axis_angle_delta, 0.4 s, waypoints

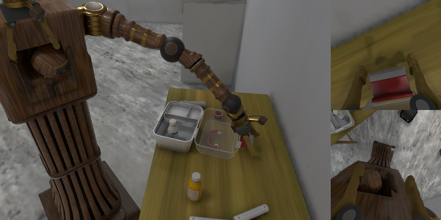R 232 -25 472, 0 -1 -100, 0 -100 1, 100. L 629 582 40, 47 32 -82, 56 -83 0, 100. Camera 972 -125 758, -63 47 -61, 60 80 -1

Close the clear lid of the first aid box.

right position: 0.0 0.0 0.0; rotation: 0.87 -0.44 0.23 0.1
left position: -0.1 0.0 0.0; rotation: 0.83 -0.53 0.19 0.2; gripper: 7.5
